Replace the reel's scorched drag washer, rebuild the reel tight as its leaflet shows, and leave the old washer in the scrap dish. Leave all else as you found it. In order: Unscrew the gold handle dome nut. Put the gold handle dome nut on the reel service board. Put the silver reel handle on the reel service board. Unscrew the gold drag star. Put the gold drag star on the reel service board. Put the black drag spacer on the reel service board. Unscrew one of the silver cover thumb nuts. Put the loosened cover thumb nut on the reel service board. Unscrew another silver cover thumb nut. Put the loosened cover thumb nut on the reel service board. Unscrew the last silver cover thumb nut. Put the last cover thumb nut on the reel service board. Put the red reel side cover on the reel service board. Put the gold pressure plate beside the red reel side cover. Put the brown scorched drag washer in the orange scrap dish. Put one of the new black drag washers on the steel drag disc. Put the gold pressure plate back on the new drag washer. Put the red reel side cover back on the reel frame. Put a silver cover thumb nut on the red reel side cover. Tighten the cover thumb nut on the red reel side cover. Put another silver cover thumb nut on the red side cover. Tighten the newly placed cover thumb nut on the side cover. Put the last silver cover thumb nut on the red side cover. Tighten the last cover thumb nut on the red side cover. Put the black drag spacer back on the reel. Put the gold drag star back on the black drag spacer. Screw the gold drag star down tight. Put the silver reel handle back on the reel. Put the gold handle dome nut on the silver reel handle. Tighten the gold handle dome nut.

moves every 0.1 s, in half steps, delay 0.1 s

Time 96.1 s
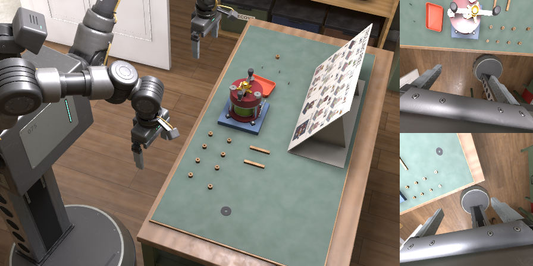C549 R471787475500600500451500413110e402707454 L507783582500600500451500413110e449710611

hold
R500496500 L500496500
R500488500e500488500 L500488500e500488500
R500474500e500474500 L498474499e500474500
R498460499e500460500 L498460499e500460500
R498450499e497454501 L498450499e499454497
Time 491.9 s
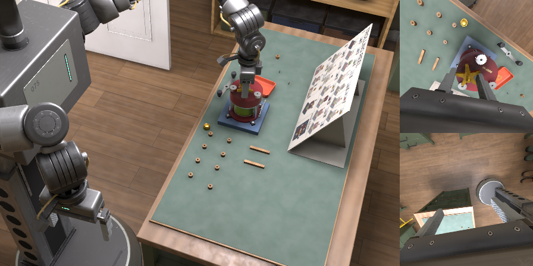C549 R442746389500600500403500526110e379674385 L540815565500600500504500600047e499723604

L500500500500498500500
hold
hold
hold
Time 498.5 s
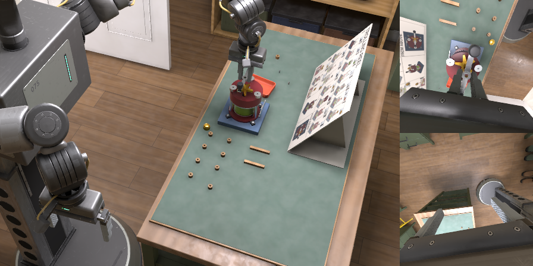C549 R442746388500600500403500526110e379674385 L540806566500600500406500534020e497719606

hold
L499500502
hold
hold
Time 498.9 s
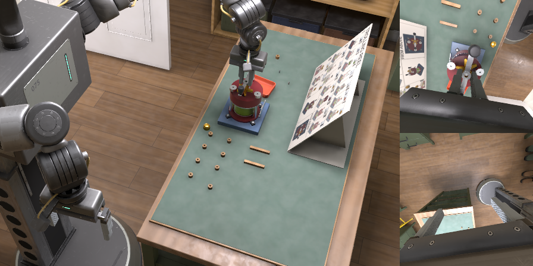C549 R442745389500600500403500526110e379674385 L541807566500600500406500534020e497720605

hold
hold
L500502500
L500504500
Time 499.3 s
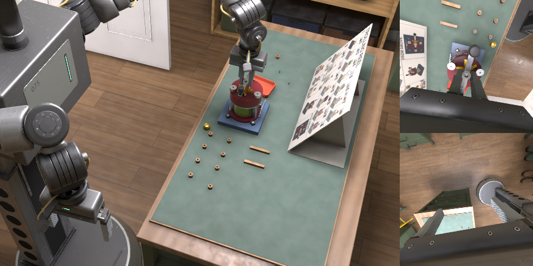C549 R442746389500600500403500526110e379674385 L541807566500600500406500534020e497720605

L500506500
L500508500
L500510500
L500510500
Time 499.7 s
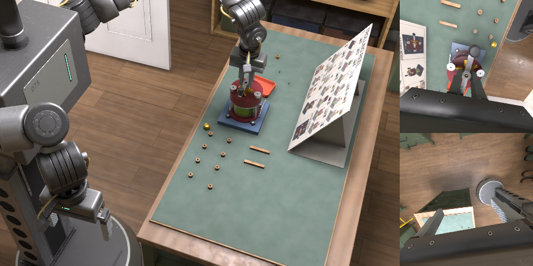C549 R442746389500600500403500526110e379674385 L541809566500600500406500534020e498721605

L500510500
L500510500
L500510500
L500510500
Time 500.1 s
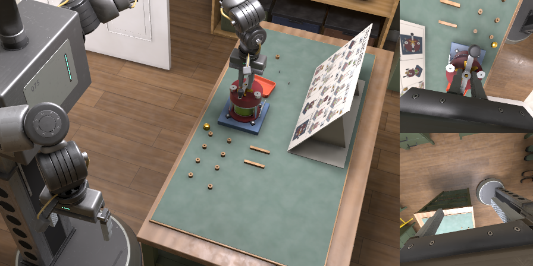C549 R442746389500600500403500526110e379674385 L541811566500600500406500534020e498722605

L500510500
L500508500
L500506500
L500502500500500500510
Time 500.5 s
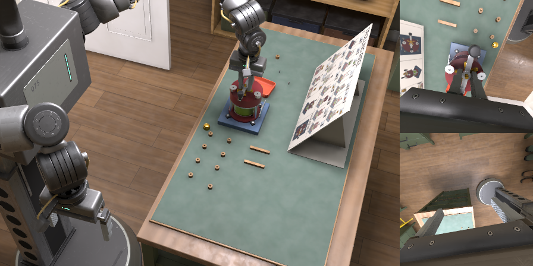C549 R442746389500600500403500526110e379674385 L541813566500600500406500534020e498723605

hold
hold
hold
hold
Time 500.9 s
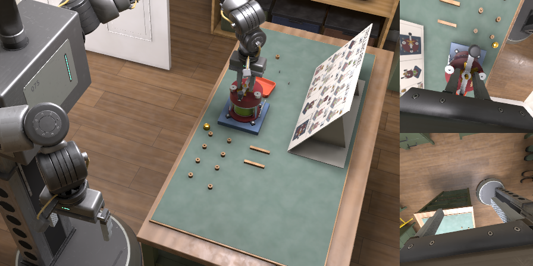C549 R442746389500600500403500526110e379674385 L541813566500600500406500534030e498723605

hold
L497476501
L499452502
L500434500
L493436497e488458497
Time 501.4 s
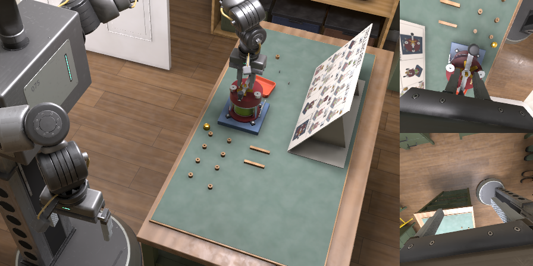C549 R442746389500600500403500526110e379674385 L541808566500600500406500534030e498721606

L468450489500498500500e484458506
L435474482499496502500e480468519
L408514475499494502500e484494528
L396550472500494500503
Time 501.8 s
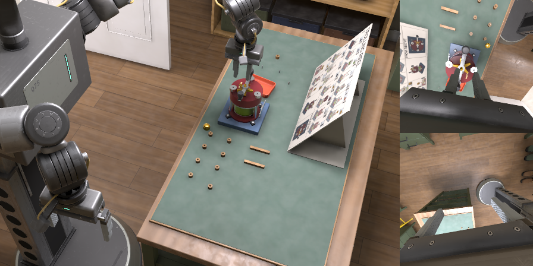C549 R442746389500600500403500526110e379674385 L535799564500600500405500533030e494714607

L404586474500494500500
L423610476499494502500
L444628482499492502500
L461632488499492502500
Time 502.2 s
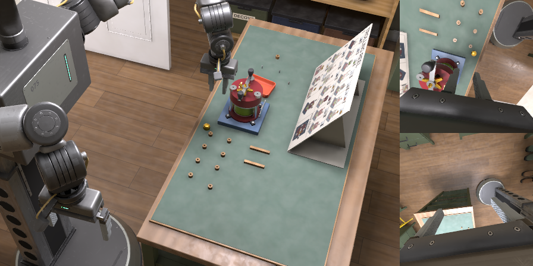C549 R442745389500600500403500526110e379674386 L516813559501600500404501529033e495721610

L474628494499494502500e520588490
L484616497500496500500e516584490
L492588498e511564487
L496560498e507536490
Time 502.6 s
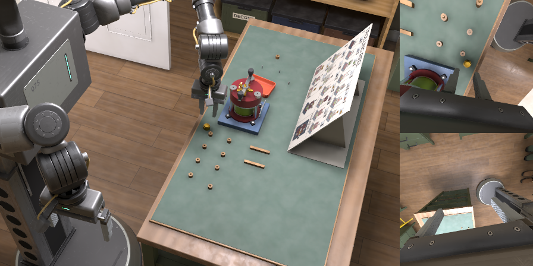C549 R442746389500600500404500526110e379674385 L510839557500600500403499524033e500738608

L498530499e503518495
hold
hold
hold
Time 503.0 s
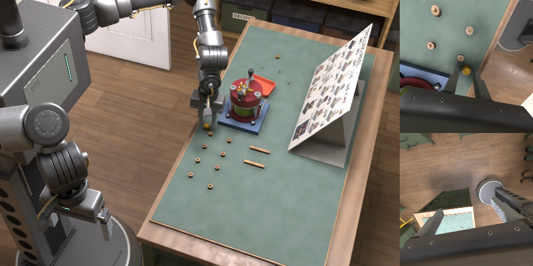C549 R442746389500600500403500526110e379674385 L510847557500600500403500524033e500743606

hold
L500518500
L500534500
L500538500
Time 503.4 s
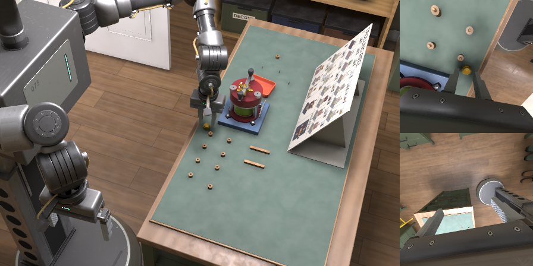C549 R442746389500600500403500526110e379674385 L510848557500600500403500524033e500743606

L503526499
L500514500
hold
hold
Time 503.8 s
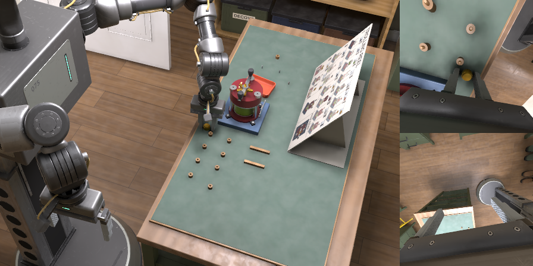C549 R442746389500600500403500526110e379674385 L510854557500600500403500524033e501747605

L498500499500500500480
hold
L500500500
hold
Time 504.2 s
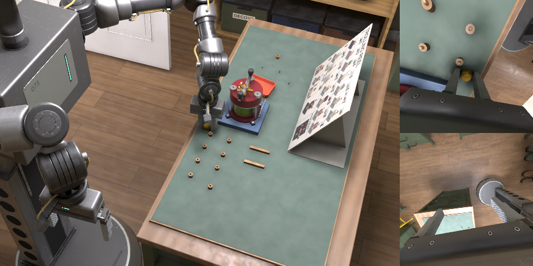C549 R442746389500600500403500526110e379674385 L510854557500600500403500524023e501748605

hold
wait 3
L500478500
L500454500
L500432500
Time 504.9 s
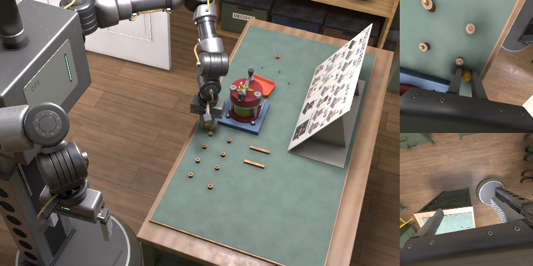C549 R442746389500600500403500526110e379674385 L510853557500600500403500524022e501747605

L500422500500494500500
L500406500500470500500e490440517
L504394502500444500500e486434520
L510380503499422502500e482432518
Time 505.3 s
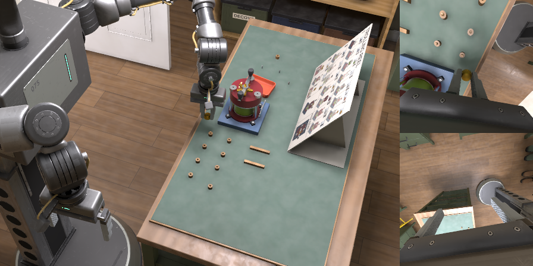C549 R442746389500600500403500526110e379674385 L510837557500600500401500517022e499738608

L518374504499412502500e480428515
L529372509501408503500e478416505
L542376514502408501500e476410499
L562388519502408501500e478418490
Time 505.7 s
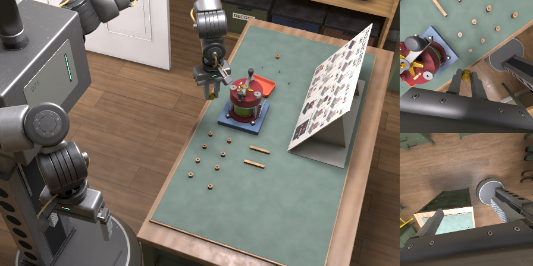C549 R442746389500600500403500526110e379674385 L513813558500600499408500461022e495723612

L578406522500408500500e485434481
L592444526500412500500e496456471
L596484526500420500500
L582532524500426500500
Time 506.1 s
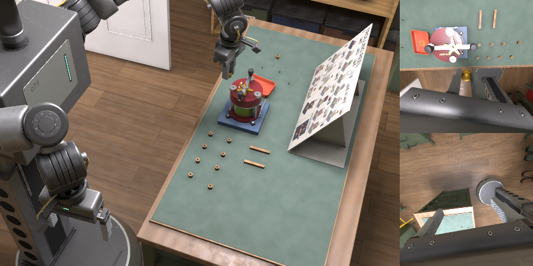C549 R442745389500600500403500526110e379674385 L530794563499600499455499411022e493709607

L560564518501432498500
L531570510501452498500
L512554503501472498500
L500530500
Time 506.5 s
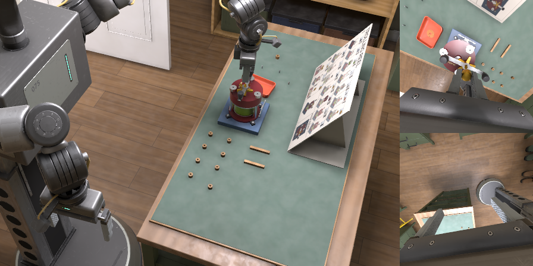C549 R442746389500600500403500526110e379674385 L541803566499600500492500400022e496716604

hold
L498500499500500500500
hold
L500500500
